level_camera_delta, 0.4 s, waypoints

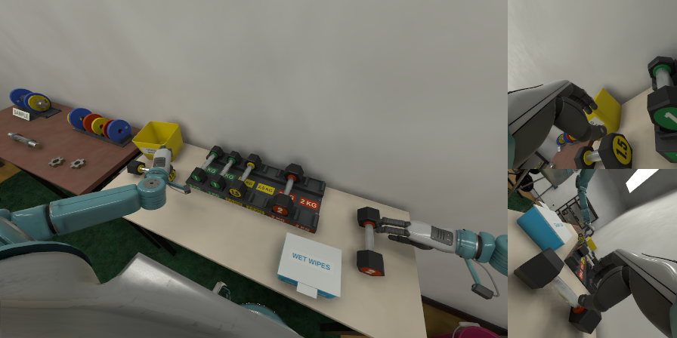R 386 528 214, -33 85 41, -83 -47 32, 36, tips 15 21 124, 21 72 125, 4 72 125. L -319 508 479, -25 77 58, 10 62 -78, 36, tips 15 -21 125, 21 -72 125, 4 -73 125. Base. Head 23 49. Camera 620, 0 75 66, 100 0 0

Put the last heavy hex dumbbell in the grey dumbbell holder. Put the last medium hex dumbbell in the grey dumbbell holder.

R499505501500500500499t500499500m500501499 L383528508484533517499t500501500i500500500m500499500
